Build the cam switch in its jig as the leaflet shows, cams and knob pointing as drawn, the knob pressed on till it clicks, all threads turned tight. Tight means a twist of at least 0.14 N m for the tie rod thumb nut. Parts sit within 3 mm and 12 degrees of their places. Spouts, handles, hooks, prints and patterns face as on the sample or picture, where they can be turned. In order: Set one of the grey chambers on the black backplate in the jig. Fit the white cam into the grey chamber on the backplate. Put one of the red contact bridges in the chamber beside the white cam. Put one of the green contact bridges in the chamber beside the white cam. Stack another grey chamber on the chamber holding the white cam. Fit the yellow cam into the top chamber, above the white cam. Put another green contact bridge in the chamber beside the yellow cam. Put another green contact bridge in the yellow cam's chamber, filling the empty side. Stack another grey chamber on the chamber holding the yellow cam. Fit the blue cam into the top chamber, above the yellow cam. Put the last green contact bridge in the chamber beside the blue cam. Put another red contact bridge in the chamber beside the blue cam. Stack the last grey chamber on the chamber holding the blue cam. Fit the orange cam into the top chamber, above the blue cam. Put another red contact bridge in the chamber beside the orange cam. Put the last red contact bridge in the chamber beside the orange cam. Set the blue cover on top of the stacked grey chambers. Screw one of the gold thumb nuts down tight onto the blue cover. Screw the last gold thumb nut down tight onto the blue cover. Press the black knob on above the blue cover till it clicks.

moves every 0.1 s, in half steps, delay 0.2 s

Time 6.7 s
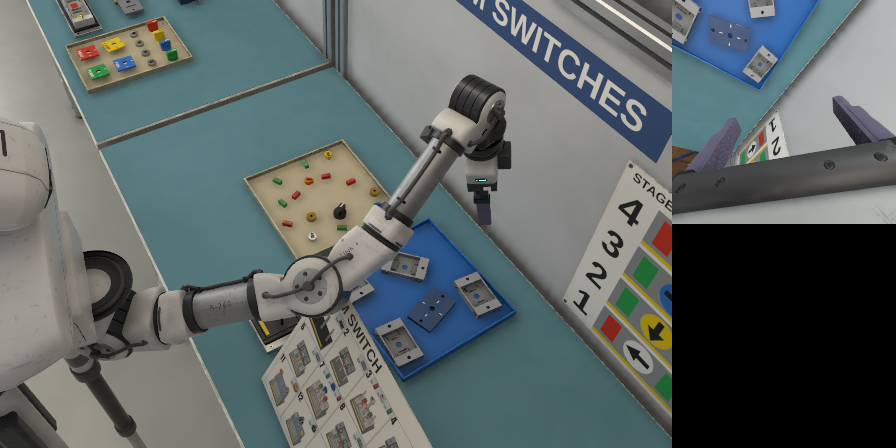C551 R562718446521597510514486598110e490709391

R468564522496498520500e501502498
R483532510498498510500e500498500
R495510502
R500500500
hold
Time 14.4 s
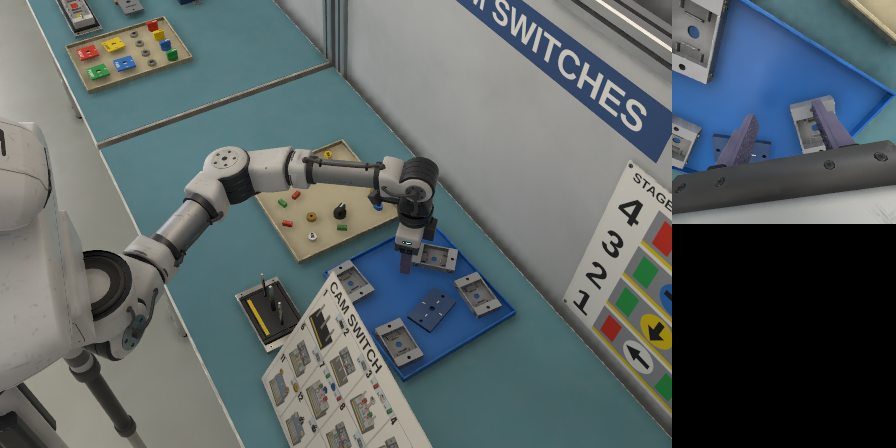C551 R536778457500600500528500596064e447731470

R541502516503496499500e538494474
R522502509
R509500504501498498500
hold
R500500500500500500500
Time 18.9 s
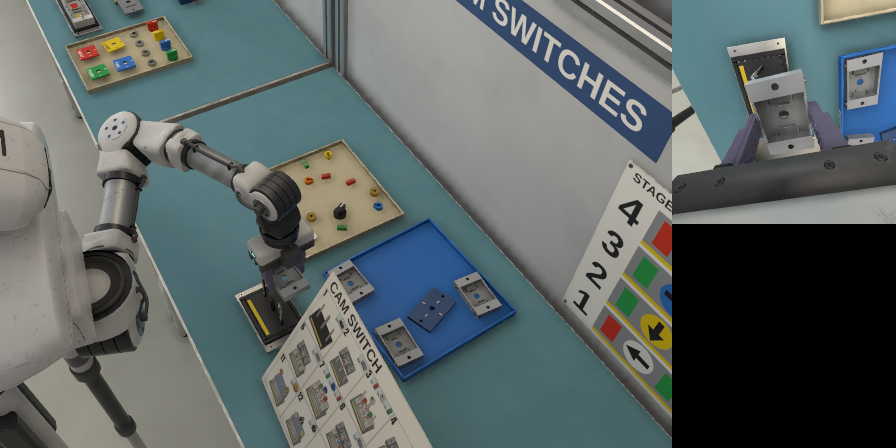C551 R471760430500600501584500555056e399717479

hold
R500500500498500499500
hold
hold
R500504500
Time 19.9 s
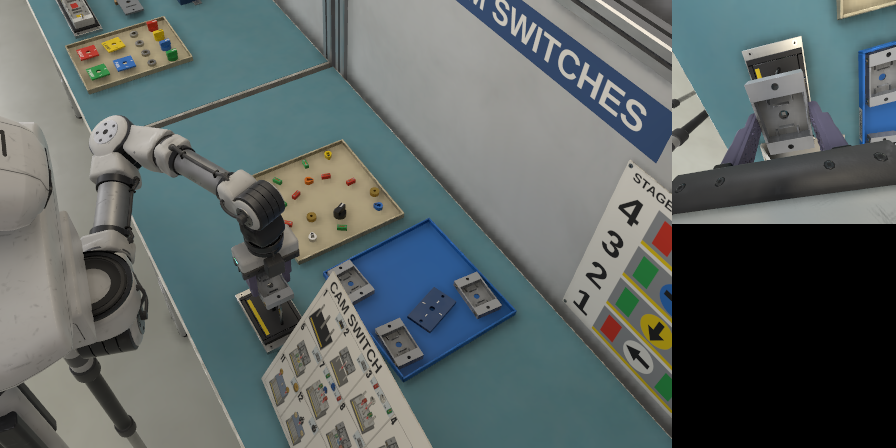C551 R466763428499600501586500550056e394720479

R500516500
hold
hold
hold
R500516500
R500532500
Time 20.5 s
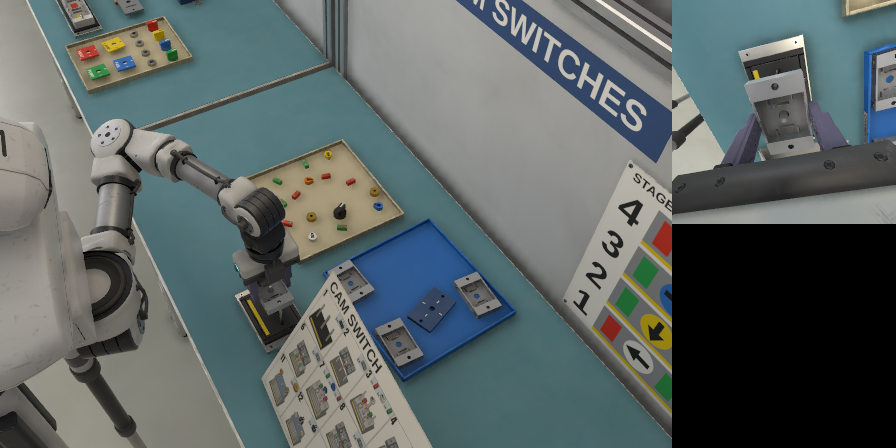C551 R466767428499600501586500550056e394722480

R500546500e495520502
R500554500e495522502
R500552500e495522502
R500544500
R499530502
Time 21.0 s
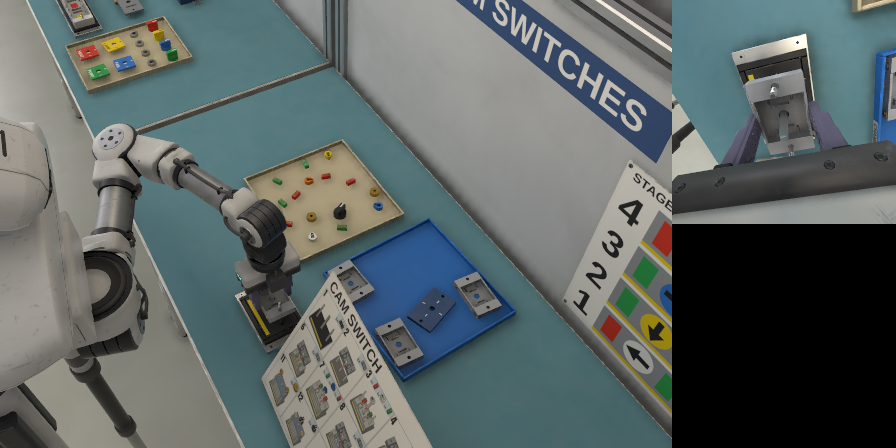C551 R466776428499600501586500550056e393726480

R500518500
hold
R500502500
hold
hold
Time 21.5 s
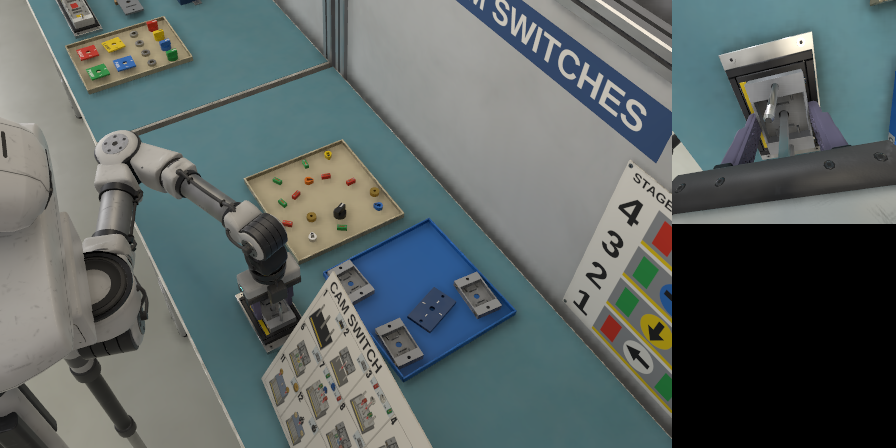C551 R465783428499600501586500550056e393730480

R500500500500500500510
R500500500500500500507
hold
hold
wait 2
R500490500
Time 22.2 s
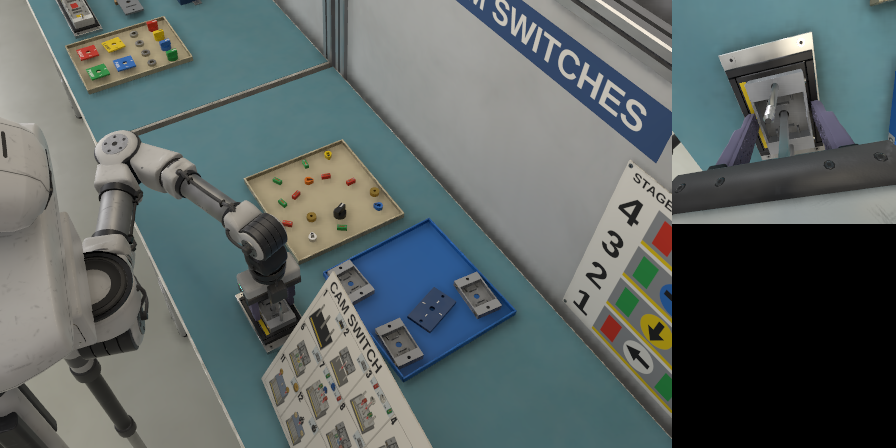C551 R465783428499600501586500550063e393730480

R500476500
R500454500
R500436500
R500422500e503458497
R501418498e503454497
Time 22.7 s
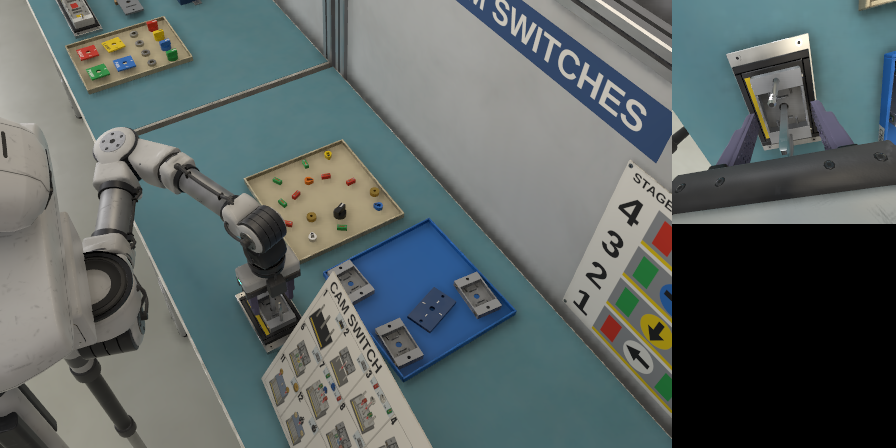C551 R466776428499600501586500550063e393728480

R507424516498504499500e491444490
R517440543498512499500e479448487
R528464571500518500463e481474493
R535492587500522500500e483480493
R536518594500524500500e488496497
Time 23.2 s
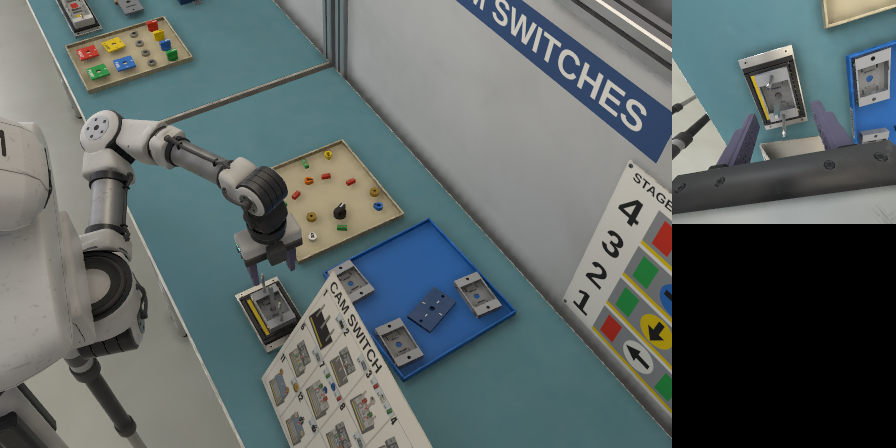C551 R468758434500600501589500545063e391715478

R534534593500524500500e499518504
R534548589502522501500e507538509
R532560583502520501500e512540509
R529566578503520499500e508540507
R529564574501520498500
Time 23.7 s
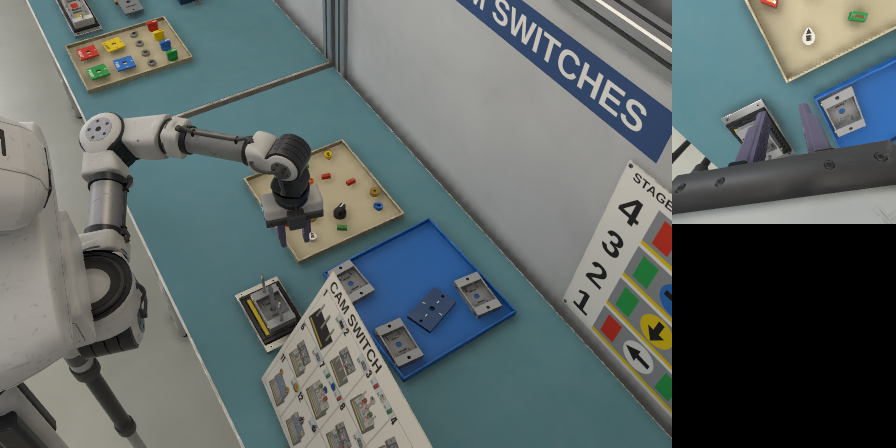C551 R477765458499600500596501526028e390717479

R526556566501518498500
R523542552501514498500
R513526533502508501500
R506512513502504501500
hold
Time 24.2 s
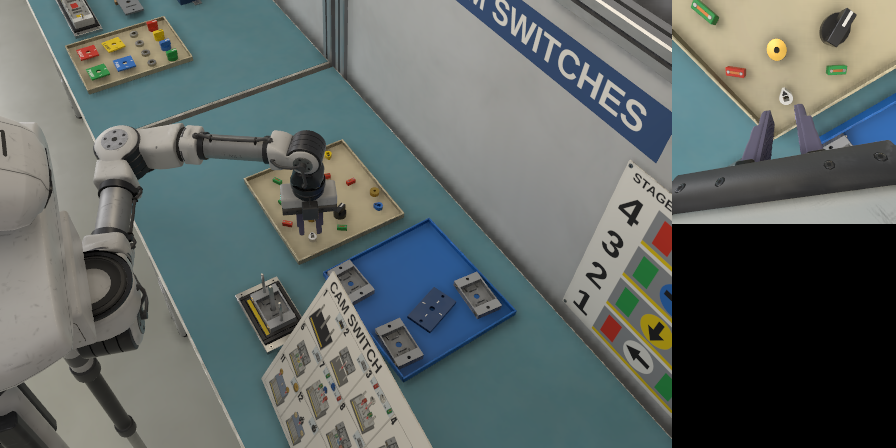C551 R483778475499600500599501511026e393727480

R500500500
hold
hold
R500506500500496500500
R500514500500490500500
R503520499500488500500
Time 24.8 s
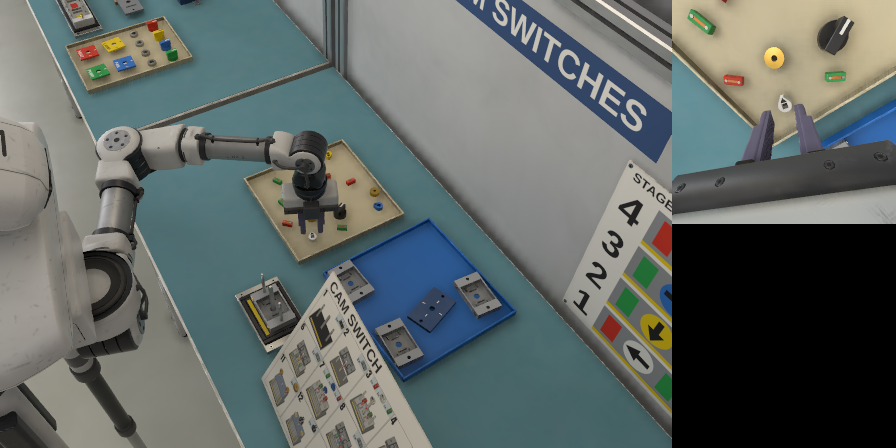C551 R483779476499600501599501510026e394728480

R503522499500488500500
R500524500500492500500
R500522500e496508500
R500514500e500502500
Re500498500
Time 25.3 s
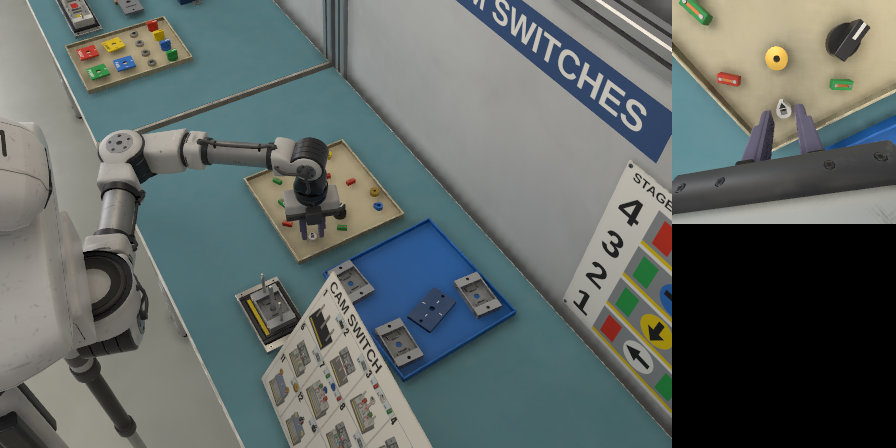C551 R484784476499600501598501519026e394730480

hold
R500498500500500500488
R500500500
hold
hold
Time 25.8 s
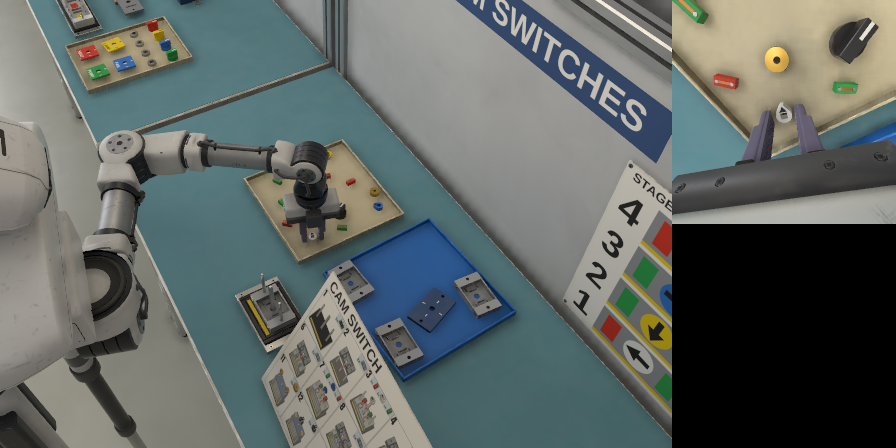C551 R484786476499600501598501519026e394730480

hold
hold
R500482500500500500496
R499460497
R494438483500496500500
R486426464500492500500e489458496
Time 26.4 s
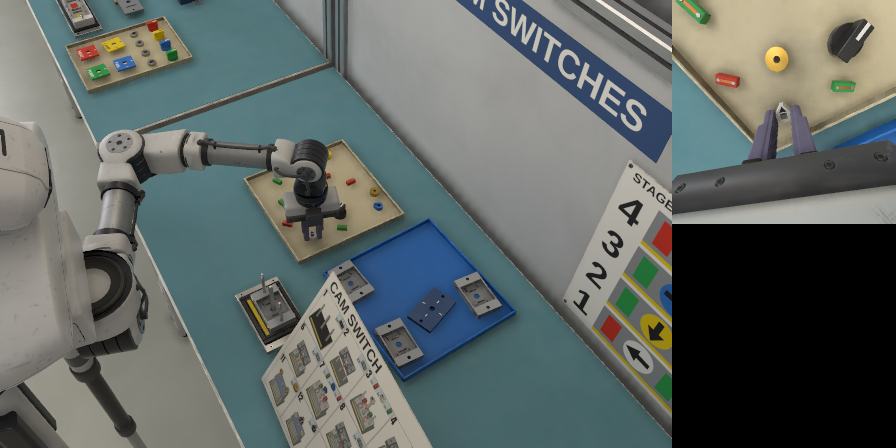C551 R484783475499600501598501519017e394730480

R477430439500488500500e485456494
R469442421500484500500e481460493
R465450413500482500500
R464454411497482501500
R466460407497482501500
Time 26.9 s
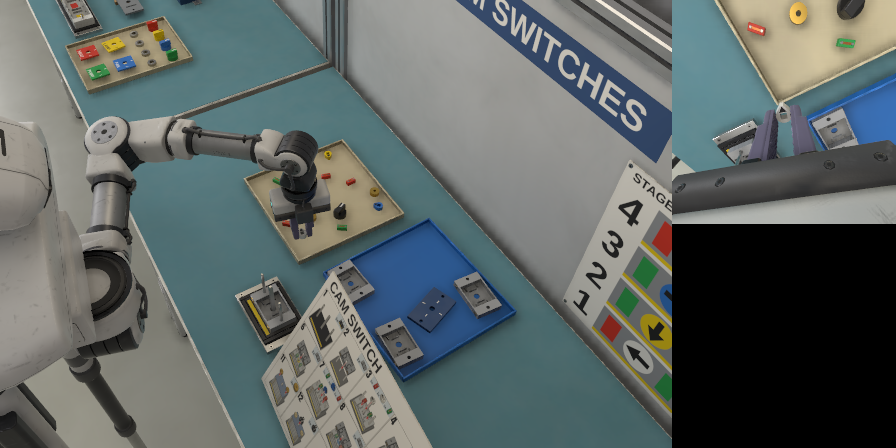C551 R478767461500600502596500529017e391720479

R465470404499482502500e498466493
R464484406499482502500e498466493
R464498411497482501500e502476494
R472506429497484501500e506482496
R481508450498488499500
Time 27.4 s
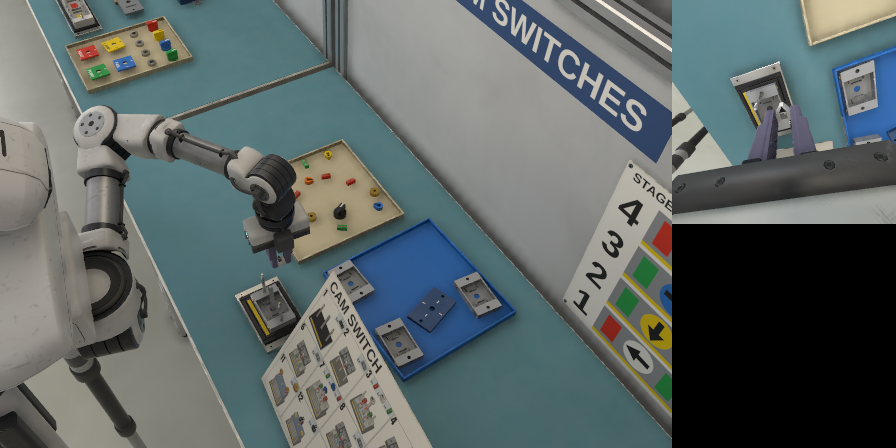C551 R469759437499600502590500544017e390712477

R489506472
hold
R501500498499500502500
R502500501
hold
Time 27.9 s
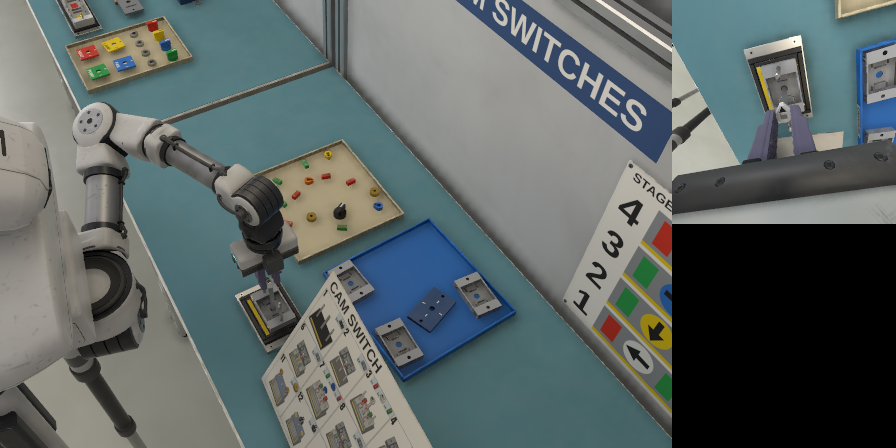C551 R466760428500600501587500550017e390709477

hold
R500506500
R500512500
R500516500
R500518500
R500528500
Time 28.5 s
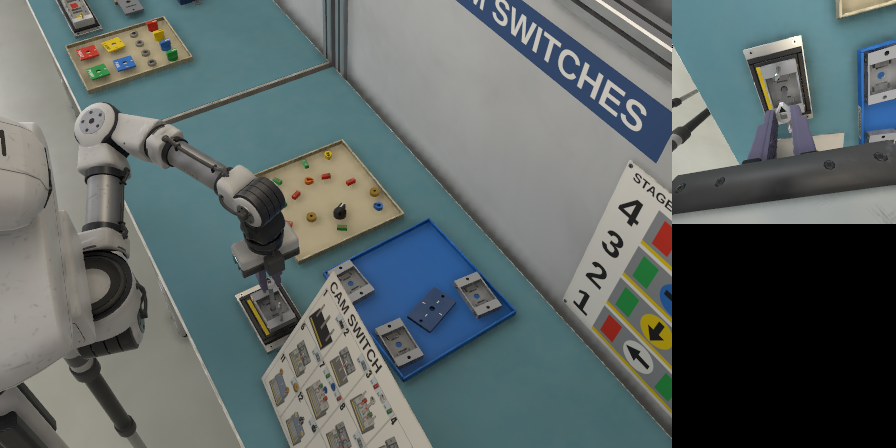C551 R466761428499600500587501550017e391710477

R500542500
R500554500e500520504
R500560500e502522505
R500558500e502522505
R500550500
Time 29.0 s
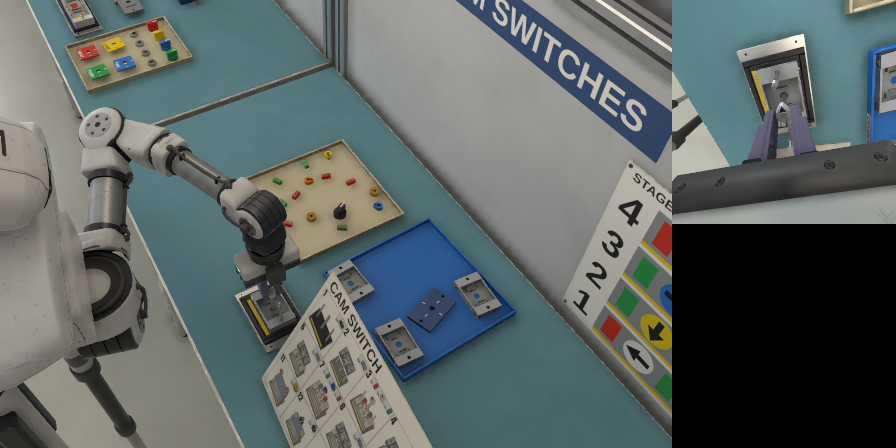C551 R466769428499600500587501550017e391714478

R500536500
R500520500
R498508499
R500502500
hold
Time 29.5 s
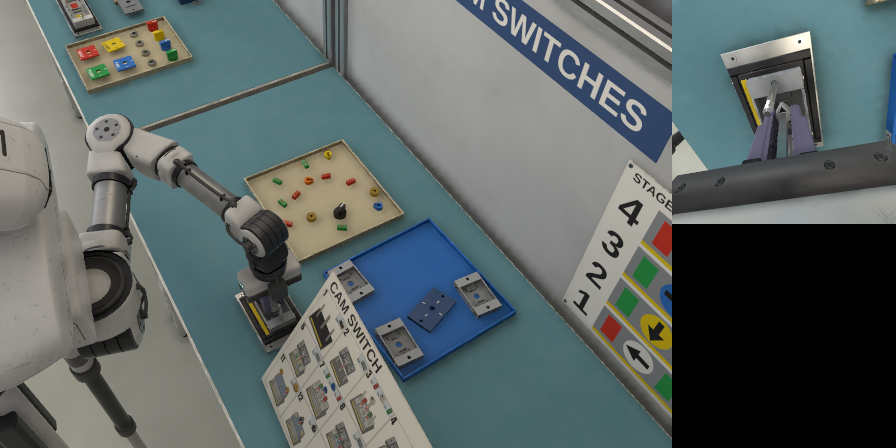C551 R466782428499600500587501550017e392719479

hold
R500502500500500500510
R500502500500500500505
hold
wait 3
R500492500
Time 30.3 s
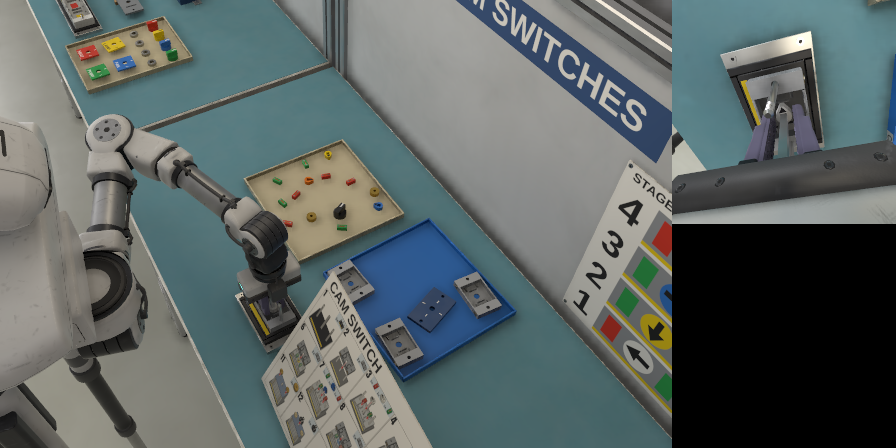C551 R465782428499600501587501550022e392719479

R500476500
R500456500
R500440500501500498500
R500428500e493464491
R500422500e495460490
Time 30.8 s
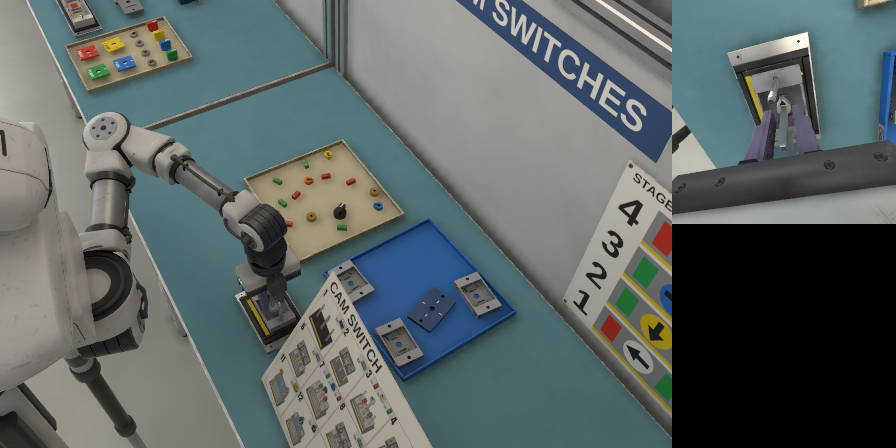C551 R466776428499600501587501550022e392717479

R502428518500498500500e487470490
R506442550500494500500e475486492
R510464579500488500508e468500494
R511490597499484502500e471512497
R512510606499484502500e472520500
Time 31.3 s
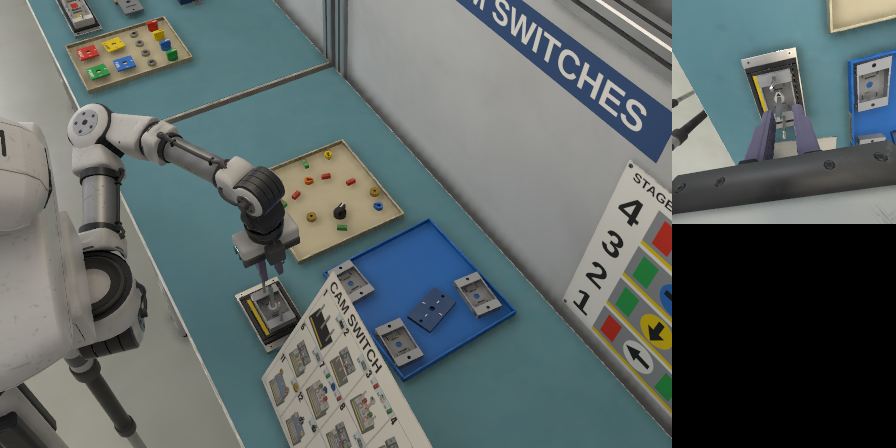C551 R466758435500600501585499553022e388710476

R513520608500484500500e478522500
R514528607501484498500e482524502
R513534604503484499500e490522503
R513536604502484501500e500522504
R513536604502484501500e504524506
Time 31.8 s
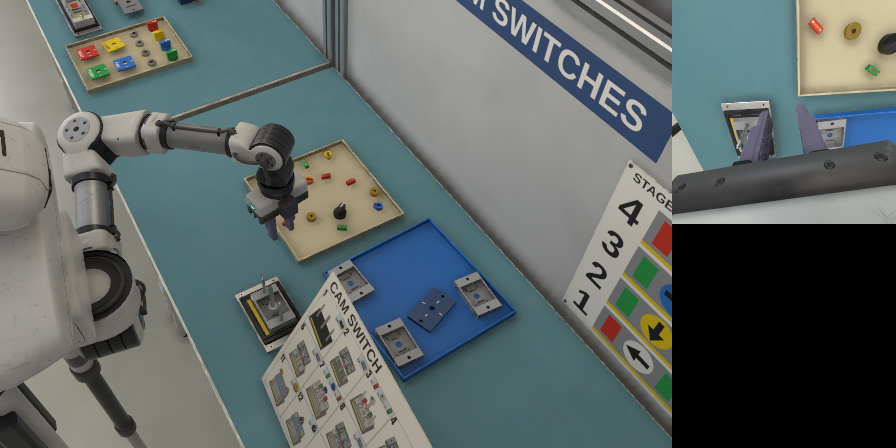C551 R469762462500600500576500565030e381714476

R513536604501484498500e509522506
R515536605501484498500e510520506
R513538602503484499500e520522508
R513542598502486501500e529520509
R512542584502488501500e523520507
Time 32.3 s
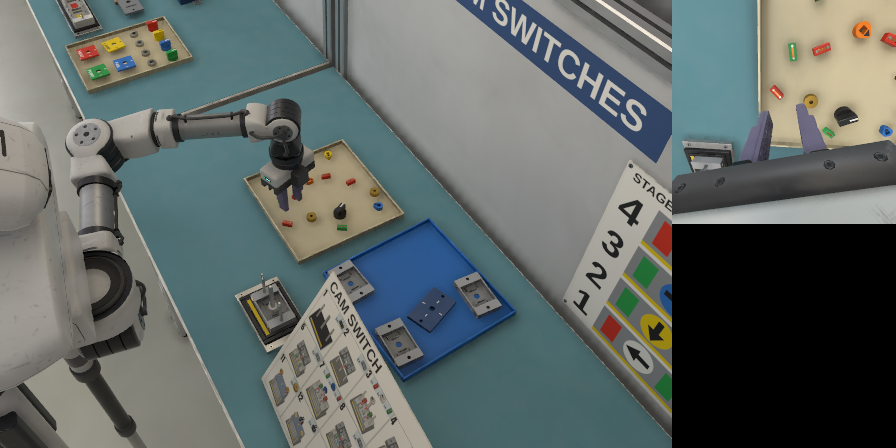C551 R472771489500600500566500575030e383720478

R509534564503490499500e521516506
R506524539503494499500
R504512517
hold
hold
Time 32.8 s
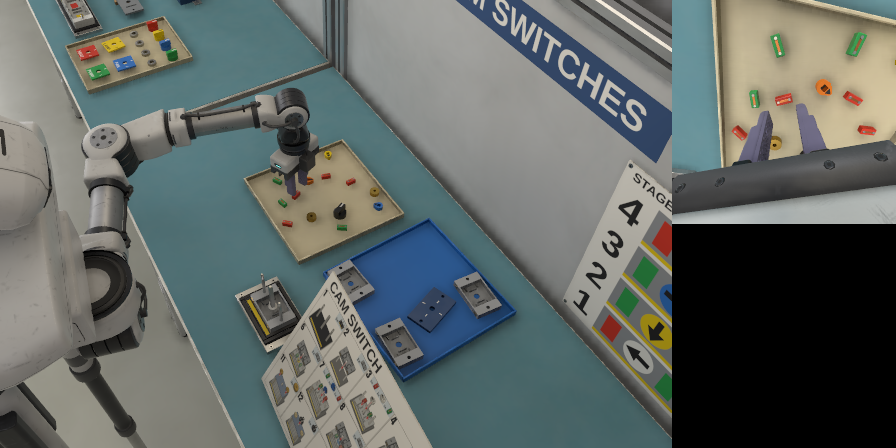C551 R474779506499600501559500581030e388725479

hold
R501516498500496500500
R501532498500492500500
R501536498
R501526498
R498514499
